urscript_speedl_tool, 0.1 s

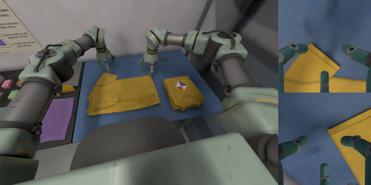R 67 487 552, -4 99 17, -76 8 -64, 68, tips 0 -42 147, 36 21 147, -36 21 146. L -224 487 572, -4 99 17, 63 -10 77, 69, tips 0 42 147, 37 -22 146, -37 -21 147. Base. Head -12 54. Camera 551, 0 82 58, 100 0 0

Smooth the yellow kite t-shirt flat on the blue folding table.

speedl(in_tool([0.002, 0.007, 0.002, -0.04, 0.02, 0.18]), a=5) # right
rq_move(136) # right
set_thumb([0.000, 0.000, 0.000]) # right
set_index([0.000, 0.000, 0.000]) # right
set_middle([0.000, 0.000, 0.000]) # right
speedl(in_tool([0.003, 0.001, 0.005, 0.00, -0.03, -0.42]), a=5) # left
rq_move(135) # left
set_thumb([0.000, -0.010, -0.001]) # left
set_index([-0.004, 0.009, 0.000]) # left
set_middle([0.000, 0.000, 0.000]) # left
set_base([0.000, 0.000, 0.00])
set_head([0.00, 0.00])
